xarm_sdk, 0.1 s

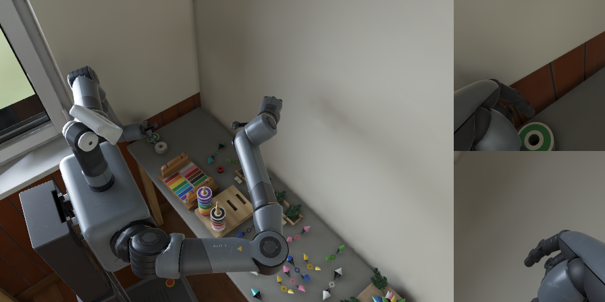R 630 78 518, 33 30 -90, 65 62 44, 48, tips 17 2 124, 27 90 125, 6 44 75, -13 40 66. L 338 597 55, 36 -3 -93, -9 -100 0, 43, tips 17 -5 124, 27 -87 125, 6 -44 75, -13 -40 66. Camera 67 -662 1479, 30 55 -78, 88 -48 -1
right.set_servo_cartesian([629.7, 77.7, 517.8, 153.7, 0.8, 133.5])
right.set_gripper_position(425)
right.move_thumb(16.5, 2.4, 123.6)
right.move_index(27.5, 89.8, 125.3)
right.move_middle(5.6, 44.0, 74.7)
right.move_ring(-13.1, 40.5, 66.4)
left.set_servo_cartesian([337.6, 596.8, 54.6, -179.9, -21.2, -5.0])
left.set_gripper_position(384)
left.move_thumb(16.7, -5.5, 123.8)
left.move_index(27.2, -86.9, 124.9)
left.move_middle(5.6, -43.7, 74.6)
left.move_ring(-13.1, -40.4, 66.5)

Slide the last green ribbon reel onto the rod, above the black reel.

right.set_servo_cartesian([629.9, 77.5, 517.7, 153.7, 0.8, 133.5])
right.set_gripper_position(424)
right.move_thumb(16.6, 2.5, 123.6)
right.move_index(27.7, 90.5, 125.2)
right.move_middle(5.6, 44.0, 74.8)
right.move_ring(-13.3, 40.4, 66.5)
left.set_servo_cartesian([335.7, 612.1, 47.4, -179.9, -21.2, -9.5])
left.set_gripper_position(379)
left.move_thumb(16.6, -6.2, 123.8)
left.move_index(27.1, -87.1, 124.9)
left.move_middle(5.6, -44.0, 74.3)
left.move_ring(-13.3, -40.4, 66.6)
